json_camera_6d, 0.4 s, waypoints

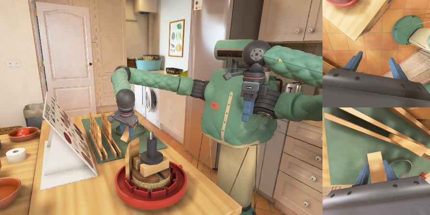R -175 129 1008, -7 81 58, -86 -34 37, 40. L 306 27 703, -2 96 28, 53 -23 82, 76. Base. Camera 476, 2 -96 -28
{"right": {"position": [-0.175, 0.129, 1.008], "rotation": [-0.499, 0.472, -0.726, -0.864, -0.338, 0.374], "gripper": 0.040}, "left": {"position": [0.306, 0.027, 0.703], "rotation": [-0.849, -0.164, 0.503, 0.528, -0.227, 0.818], "gripper": 0.076}, "base": [0.000, 0.000, 0.000]}

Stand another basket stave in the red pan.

{"right": {"position": [-0.168, 0.124, 1.007], "rotation": [-0.378, 0.760, -0.529, -0.915, -0.219, 0.340], "gripper": 0.030}, "left": {"position": [0.307, 0.027, 0.703], "rotation": [-0.849, -0.164, 0.503, 0.528, -0.227, 0.818], "gripper": 0.076}, "base": [0.000, 0.000, 0.000]}
